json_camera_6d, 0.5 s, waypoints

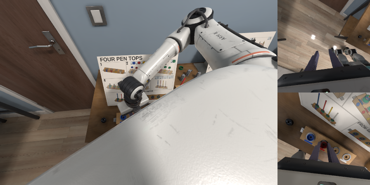R -23 127 524, 0 55 83, 88 -40 26, 28. L -491 203 164, 0 55 83, 75 -55 36, 44. Base. Head -34 57. Camera 558, 0 -55 -83
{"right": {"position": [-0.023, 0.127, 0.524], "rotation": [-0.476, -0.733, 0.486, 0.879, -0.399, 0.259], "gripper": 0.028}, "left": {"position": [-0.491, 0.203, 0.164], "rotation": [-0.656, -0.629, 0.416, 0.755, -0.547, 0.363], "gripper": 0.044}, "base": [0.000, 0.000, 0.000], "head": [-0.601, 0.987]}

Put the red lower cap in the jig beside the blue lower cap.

{"right": {"position": [-0.022, 0.129, 0.527], "rotation": [-0.476, -0.733, 0.485, 0.879, -0.399, 0.260], "gripper": 0.044}, "left": {"position": [-0.491, 0.203, 0.164], "rotation": [-0.656, -0.630, 0.416, 0.755, -0.547, 0.363], "gripper": 0.044}, "base": [0.000, 0.000, 0.000], "head": [-0.599, 0.986]}
